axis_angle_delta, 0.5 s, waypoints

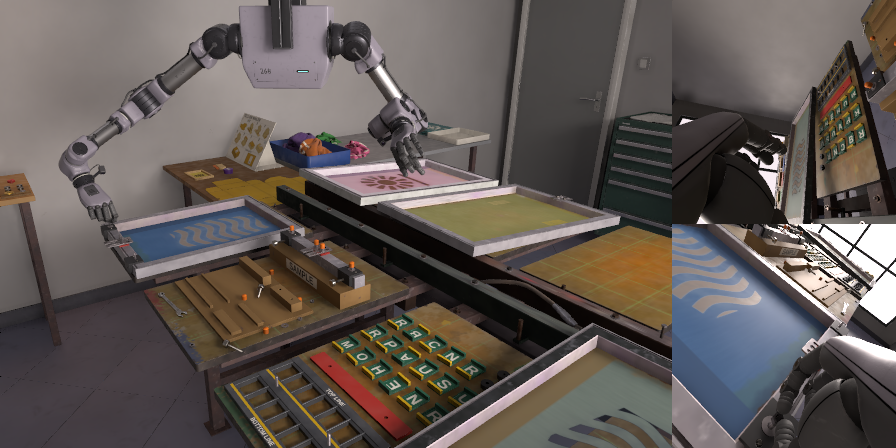R 310 -559 49, -7 6 -100, 59 81 1, 0, tips 15 36 108, 22 55 110, 5 44 68, -12 41 60, -27 39 54. L 427 413 282, 42 53 -74, -90 36 -26, 96, tips 15 12 123, 26 -105 124, 5 -106 125, -16 -106 122, -40 -102 103. Base. Camera 1821 337 668, -93 -9 -36, -10 100 0

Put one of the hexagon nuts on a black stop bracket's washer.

right position: 0.0 0.0 -0.8; rotation: -0.34 0.74 0.58 0.4; thumb: 0.0 -0.2 0.0; index: 0.0 0.2 0.0; middle: 0.0 0.0 -0.1; ring: 0.0 0.0 0.0; little: 0.0 -0.1 0.0
left position: 0.0 0.0 0.0
base: 0.0 0.0 0.0
